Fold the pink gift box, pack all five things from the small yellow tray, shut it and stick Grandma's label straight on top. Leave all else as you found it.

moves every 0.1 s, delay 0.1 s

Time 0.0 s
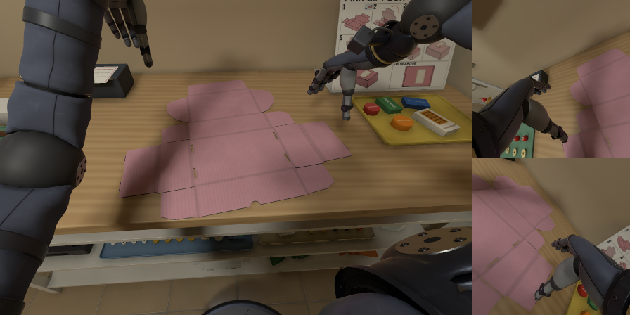C547 R559569360500600500460500592096t515488623i521606624m504606625r487607622l472604602e626520281 L456543368500600500540500408096t515512623i521394624m504394625r487393622l472396602e440553297 E476547

hold
R500498500 L500498500
R500494500e500495500 L500495500e500495500
R500489500e500489500 L500489500e500490500
R500484499e500483500 L499484499e500485500
R500480499e500480500 L499480499e500480500
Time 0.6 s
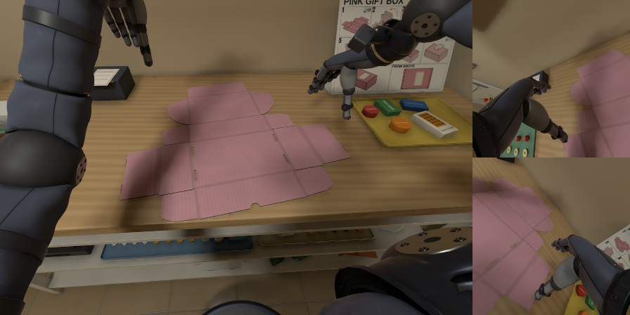C547 R559569360500600500460500592096t515488623i521606624m504606625r487607622l472604602e626521281 L456543368500600500540500408096t515512623i521394624m504394625r487393622l472396602e441554297 E476547

R500476500e500478500 L500476500e500476500
R500474500e499478500 L500473500e500473500
R500476500e500479500 L500476500e500476500
R499478500e500479500 L500478500e500478500
R499480500e500480500 L500480500e500481500
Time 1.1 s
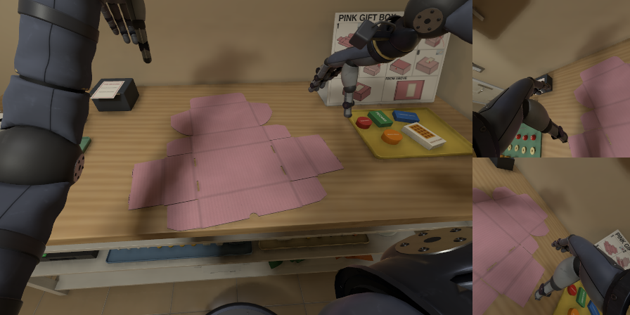C547 R559567360500600500460500592096t515488623i521606624m504606625r487607622l472604602e626521281 L456542368500600500540500408096t515512623i521394624m504394625r487393622l472396602e441552297 E476547

R500482500e500481500 L500482500e500482500
R500480499e500481500 L500481499e500481500
R500480499e500480500 L500480499e500481500
R500479500e500479500 L500479500e500480500
R500480500e500479500 L500480500e500480500
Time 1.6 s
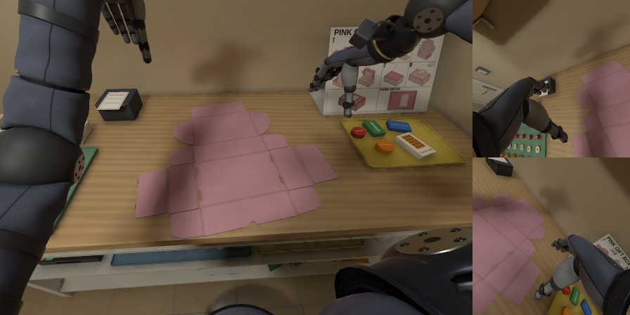C547 R559567360500600500460500592096t515488623i521606624m504606625r487607622l472604602e626521281 L456542368500600500540500408096t515512623i521394624m504394625r487393622l472396602e441552297 E476547

R500480500e500479500 L500480500e500480500
R500479500e500479500 L499479500e500480500
R500479500e500479500 L499479500e500479500
R499480499e500480500 L500479499e500480500
R499480499e500480500 L500480499e500481500
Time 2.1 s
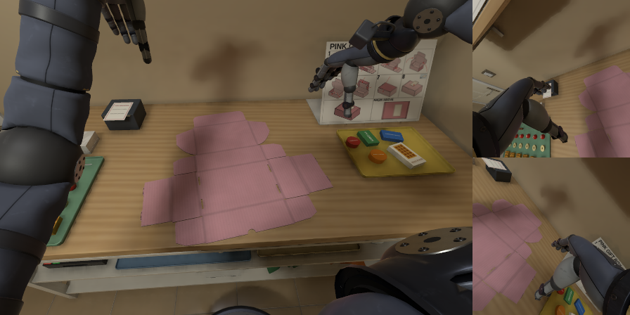C547 R559567360500600500460500592096t515488623i521606624m504606625r487607622l472604602e626521281 L456542368500600500540500408096t515512623i521394624m504394625r487393622l472396602e441552297 E476547

R500480500e500480500 L500480500e500480500
R500479500e500480500 L500480500e500479500
R500480500e500480500 L500480500e500480500
R500480500e500480500 L500480500e500480500
R500482500e500481500 L500482500e499482500
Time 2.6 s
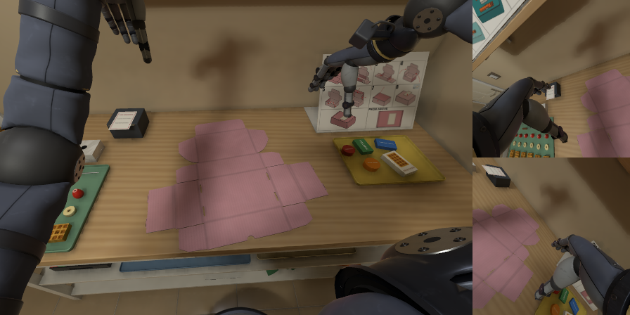C547 R559567360500600500460500592096t515488623i521606624m504606625r487607622l472604602e626521281 L456542368500600500540500408096t515512623i521394624m504394625r487393622l472396602e441552297 E476547

R500487500e501482500 L499487500e499487500
R500492499e501488500 L499492500e499493500
hold
hold
hold
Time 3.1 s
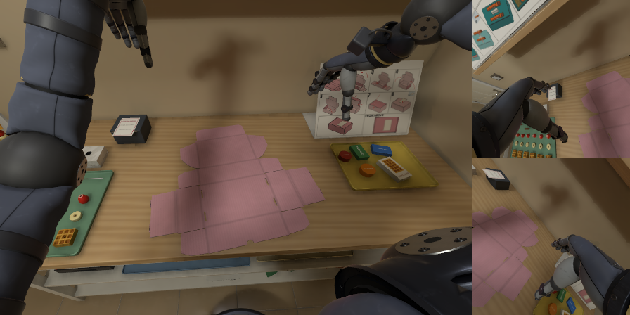C547 R559569360500600500460500592096t515488623i521606624m504606625r487607622l472604602e626520281 L456544368500600500540500408096t515512623i521394624m504394625r487393622l472396602e440553297 E476547

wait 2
B500500501
B500500508
B500500518
B500500531
R497500501 L497500499 B501500542
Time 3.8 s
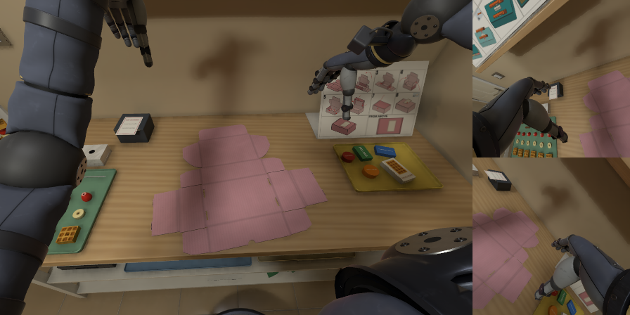C547 R559569360500600500460500592096t515488623i521606624m504606625r487607622l472604602e625520281 L456543368500600500540500408096t515512623i521394624m504394625r487393622l472396602e440553297 E476547

B501500551
B501500559
R499499500 B501500567
R499499499 L499499499 B501500572
R498499499 B501500576
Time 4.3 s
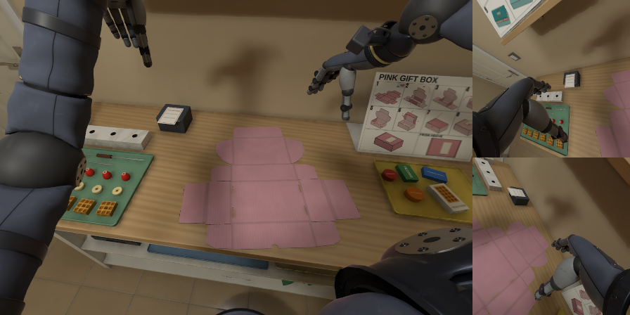C547 R559569360500600500460500592096t515488623i521606624m504606625r487607622l472604602e626520281 L455543368500600500540500408096t515512623i521394624m504394625r487393622l472396602e440553296 E476547

B501500578
L499500499 B501500579
B501500577
B501500574
B501500569
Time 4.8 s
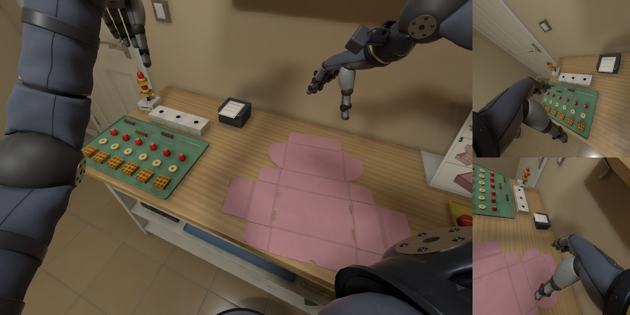C547 R558569360500600500460500592096t515488623i521606624m504606625r487607622l472604602e626520281 L455543368500600500540500408096t515512623i521394624m504394625r487393622l472396602e440553296 E476547

B501500562
B500500554
R501500499 L501499500 B500500545
L502499500 B501500535
R502499499 B501500523
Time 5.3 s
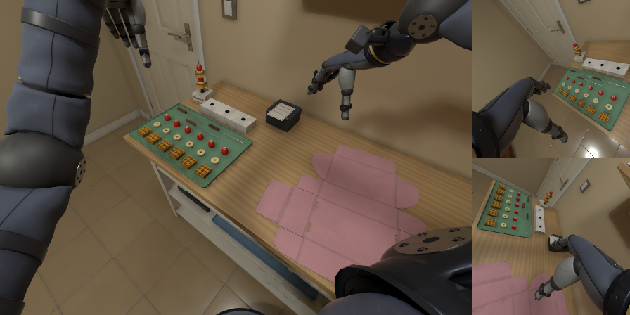C547 R558569360500600500460500592096t515488623i521606624m504606625r487607622l472604602e626520281 L455543368500600500540500408096t515512623i521394624m504394625r487393622l472396602e440553296 E476547

L502500500 B500500512
R502500500 L502500500 B496500500
B486500490
B473501481
B460501472
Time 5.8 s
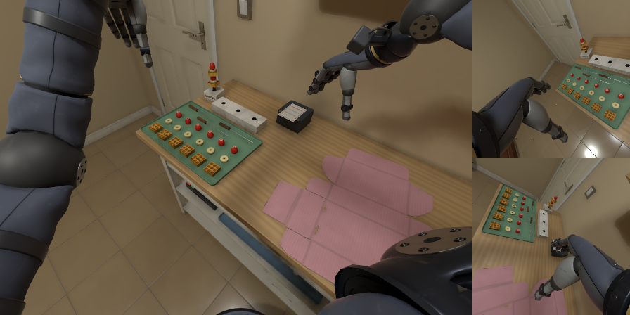C547 R559570360500600499460501592096t515488623i521606624m504606625r487607622l472604602e627520280 L456544368500600499540499408096t515512623i521394624m504394625r487393622l472396602e441553295 E476547

R504497494 L504495494 B449502466
L503496495 B442502462
L502498497 B439502460
B439502460
R498500500 B441502461
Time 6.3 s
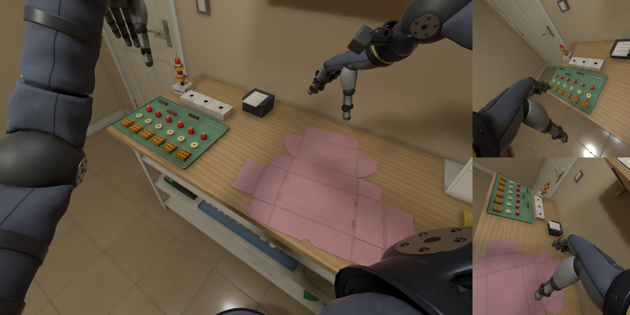C547 R559569360500600500460500592096t515488623i521606624m504606625r487607622l472604602e626521281 L456543368500600500540500408096t515512623i521394624m504394625r487393622l472396602e440553297 E476547

B448502466
B457501472
B469501481
B482501489
L495503504 B495500494
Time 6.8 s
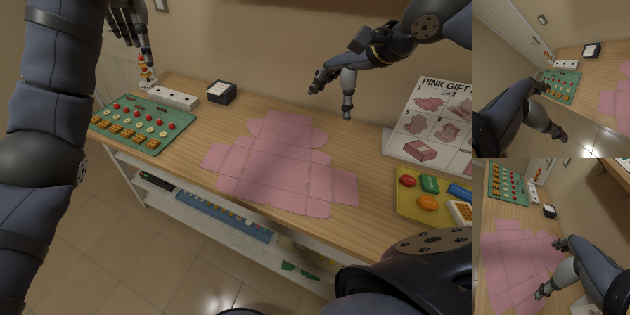C547 R559569360500600501460499592096t515488623i521606624m504606625r487607622l472604602e625521282 L456543368500600500540501408096t515512623i521394624m504394625r487393622l472396602e440553298 E476547

L495503504 B504500490
R497501503 B509500477
R500500501 L501501502 B512500463
R504500499 L504499500 B515500451
B518499441
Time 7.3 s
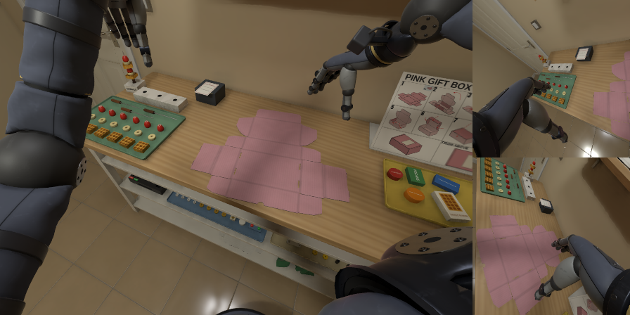C547 R559569360500600500460500592096t515488623i521606624m504606625r487607622l472604602e627520281 L456544368500600500540500408096t515512623i521394624m504394625r487393622l472396602e441553296 E476547

L502500500 B521499432
B523499428
L500501501 B524499425
B525498422
R502500499 B524498423
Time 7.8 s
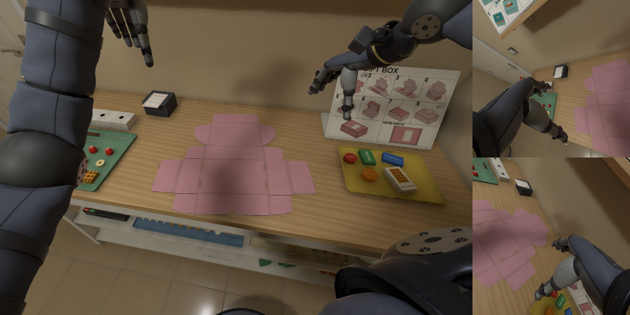C547 R559569360500600500460500592096t515488623i521606624m504606625r487607622l472604602e626520280 L456544368500600500540500408096t515512623i521394624m504394625r487393622l472396602e441553296 E476547

R502500499 B523499428
B521499434
L498499499 B519499440
B516499450
R499499499 B512499463
